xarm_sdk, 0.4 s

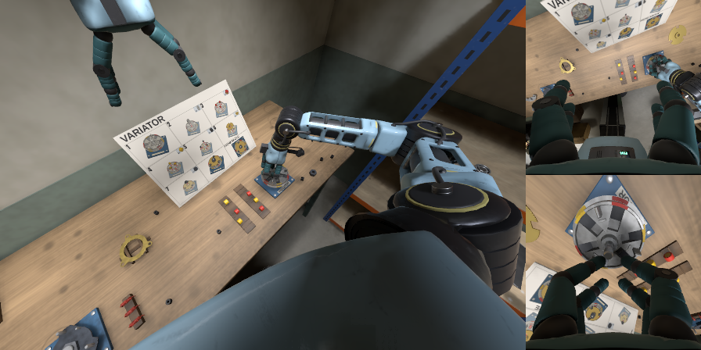R 443 -223 91, 10 21 -97, -90 44 0, 19, tips 19 -17 130, 19 18 130, -19 15 130, -19 -15 130. L 473 -4 454, 0 0 -100, 0 -100 0, 112, tips 19 66 131, 19 -66 131, -19 -66 131, -19 66 131. Base. Camera 117 -34 620, 49 -25 -83, -45 -89 0
right.set_servo_cartesian([443.0, -222.6, 91.1, -179.9, 13.4, -116.1])
right.set_gripper_position(143)
right.move_thumb(18.5, -17.4, 129.8)
right.move_index(18.6, 17.6, 129.7)
right.move_middle(-18.6, 14.8, 129.7)
right.move_ring(-18.6, -14.8, 129.7)
left.set_servo_cartesian([472.6, -4.1, 453.8, -179.9, 0.1, 0.0])
left.set_gripper_position(850)
left.move_thumb(18.6, 66.1, 131.0)
left.move_index(18.6, -66.1, 131.0)
left.move_middle(-18.6, -66.1, 131.0)
left.move_ring(-18.6, 66.1, 131.0)
base.move(0.0, 0.0, 0.0)

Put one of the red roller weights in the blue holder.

right.set_servo_cartesian([436.8, -140.9, 90.4, -179.5, 21.9, -154.2])
right.set_gripper_position(175)
right.move_thumb(18.5, -19.5, 131.0)
right.move_index(18.6, 19.6, 131.0)
right.move_middle(-18.6, 20.2, 131.9)
right.move_ring(-18.6, -20.2, 131.9)
left.set_servo_cartesian([472.5, -3.7, 454.0, -179.9, 0.0, 0.0])
base.move(-0.1, -0.1, 0.0)
